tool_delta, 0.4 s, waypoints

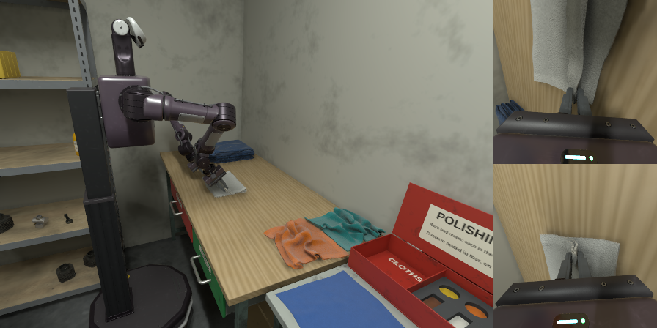R -98 590 1234, 51 82 26, -73 58 -36, 11. L -220 590 1426, 51 82 25, -73 57 -37, 9. Base. Camera 1441, 1 34 94, 100 -3 0

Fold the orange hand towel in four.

R501496498500500500521 L500496497500500500522 B500500500
